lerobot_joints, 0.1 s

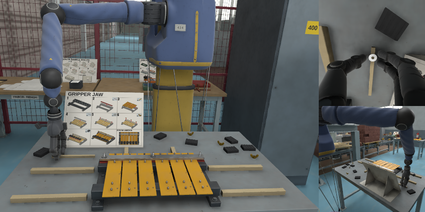R joints 83 72 -123 86 -52 1 -72, 592 -721 28, -3 0 -100, -100 6 3, 29, tips 0 -26 176, 15 25 178, -15 25 178. Torso joints 919. Base. Camera 1698 -451 607, -94 17 -30, 17 98 5
{"j1.pos": 83.1, "j2.pos": 72.1, "j3.pos": -122.5, "j4.pos": 85.9, "j5.pos": -52.2, "j6.pos": 0.6, "j7.pos": -71.9, "grip.pos": 19, "thumb_x.pos": 0.0, "thumb_y.pos": -26.5, "thumb_z.pos": 176.3, "index_x.pos": 15.2, "index_y.pos": 25.3, "index_z.pos": 177.7, "middle_x.pos": -15.2, "middle_y.pos": 25.1, "middle_z.pos": 177.9, "t1.pos": 919.0, "forward.pos": 0.0, "left.pos": 0.0, "turn_left.pos": 0.0}

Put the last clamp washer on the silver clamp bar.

{"j1.pos": 82.7, "j2.pos": 72.0, "j3.pos": -122.5, "j4.pos": 85.8, "j5.pos": -51.7, "j6.pos": 0.5, "j7.pos": -71.8, "grip.pos": 14, "thumb_x.pos": 0.0, "thumb_y.pos": -23.0, "thumb_z.pos": 176.3, "index_x.pos": 15.2, "index_y.pos": 21.8, "index_z.pos": 177.7, "middle_x.pos": -15.2, "middle_y.pos": 20.8, "middle_z.pos": 177.9, "t1.pos": 919.1, "forward.pos": 0.0, "left.pos": 0.0, "turn_left.pos": 0.0}
